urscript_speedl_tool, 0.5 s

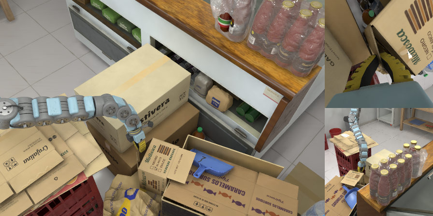R -93 1356 765, 19 96 -22, 62 -29 -72, 1. Camera 1957, 1 80 60, 100 -1 0

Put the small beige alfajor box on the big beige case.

speedl(in_tool([0.010, 0.027, -0.095, 0.00, 0.00, 0.00]), a=5)
rq_move(255)
